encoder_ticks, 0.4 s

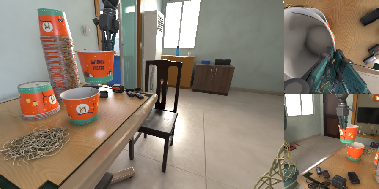R joints 139 29 -24 74 8 -56 10, 776 -694 1083, 14 13 -98, -76 -62 -19, 7. Torso joints 666. Camera 876 3 1101, -36 -87 -35, -93 37 1
3632,2373,1780,2885,2140,1408,2165,7,666

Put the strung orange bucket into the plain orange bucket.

3530,2357,1830,2768,2168,1382,2213,6,666
